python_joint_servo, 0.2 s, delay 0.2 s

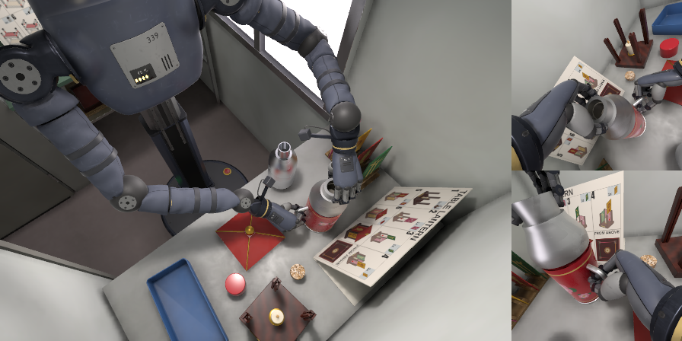R joints 34 0 -80 57 -20 -18 127, 498 198 113, 0 77 -64, 100 1 0, 0, tips 15 39 123, 23 47 125, 7 48 124, -10 41 60, -22 41 55. L joints 20 47 -26 105 50 -63 2, 528 267 264, 0 1 -100, -89 46 0, 51, tips 14 -15 124, 22 -81 125, 4 -80 125, -13 -74 122, -27 -76 109. Torso joints 930. Base. Camera 690 -97 1064, -38 24 -89, 58 82 -2
right.servo_j([0.586, 0.006, -1.396, 1.003, -0.356, -0.311, 2.218])
right.gripper.move(0.000)
right.move_thumb(0.015, 0.039, 0.123)
right.move_index(0.023, 0.047, 0.125)
right.move_middle(0.007, 0.048, 0.124)
right.move_ring(-0.010, 0.041, 0.060)
right.move_little(-0.022, 0.041, 0.055)
left.servo_j([0.345, 0.821, -0.449, 1.830, 0.871, -1.101, 0.028])
left.gripper.move(0.051)
left.move_thumb(0.014, -0.015, 0.124)
left.move_index(0.022, -0.081, 0.125)
left.move_middle(0.004, -0.080, 0.125)
left.move_ring(-0.013, -0.074, 0.122)
left.move_little(-0.027, -0.076, 0.109)
torso.move(0.930)
base.move(0.000, 0.000, 0.000)

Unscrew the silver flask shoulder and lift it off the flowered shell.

right.servo_j([0.586, 0.007, -1.396, 1.004, -0.356, -0.313, 2.218])
right.move_thumb(0.015, 0.043, 0.122)
right.move_index(0.024, 0.049, 0.125)
right.move_middle(0.006, 0.048, 0.124)
right.move_little(-0.021, 0.041, 0.055)
left.servo_j([0.305, 0.562, -0.419, 1.932, 0.172, -1.519, 0.858])
left.gripper.move(0.035)
left.move_thumb(0.018, -0.042, 0.119)
left.move_index(0.021, -0.066, 0.123)
left.move_middle(0.004, -0.072, 0.124)
